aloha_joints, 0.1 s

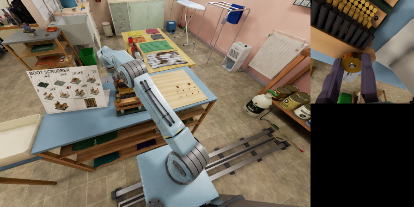R joints -20 56 1 50 -26 88 -46, 700 234 146, 0 0 -100, -66 75 0, 27. Torso joints 485. Base. Head -19 52. Camera 11 160 666, 59 -20 -78, -32 -95 0
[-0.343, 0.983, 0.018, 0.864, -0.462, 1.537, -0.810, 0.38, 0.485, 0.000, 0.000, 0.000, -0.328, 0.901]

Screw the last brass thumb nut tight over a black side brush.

[-0.380, 1.014, -0.083, 0.804, -0.392, 1.576, -0.382, 0.00, 0.485, 0.000, 0.000, 0.000, -0.329, 0.900]
